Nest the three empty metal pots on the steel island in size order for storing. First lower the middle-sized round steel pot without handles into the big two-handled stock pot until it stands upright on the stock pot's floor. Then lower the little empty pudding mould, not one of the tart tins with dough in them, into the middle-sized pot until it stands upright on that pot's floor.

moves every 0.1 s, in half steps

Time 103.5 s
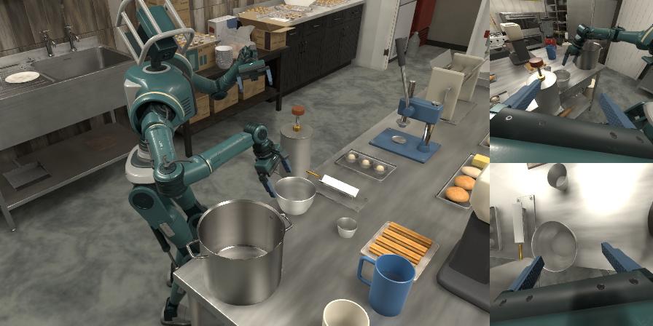C533 R534693522541591505454525415110e452657474 L514649626514532406403523493110e468688710

R495534488492508507500
R496522493495504504500
hold
hold
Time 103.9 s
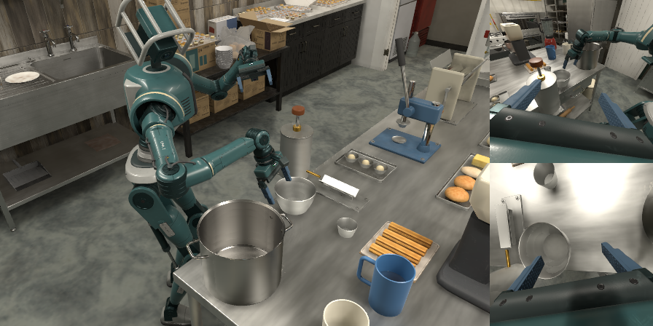C533 R533700520537593499449519416110e453658474 L514649626514532406403523493110e468688710

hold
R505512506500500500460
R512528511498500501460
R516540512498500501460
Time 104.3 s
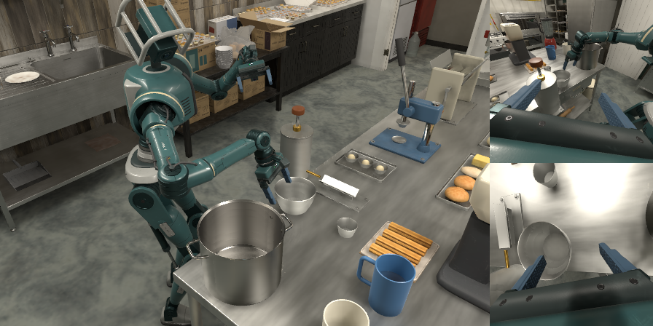C533 R534703521537593498449519416097e455659475 L514649626514532406403523493110e468688710

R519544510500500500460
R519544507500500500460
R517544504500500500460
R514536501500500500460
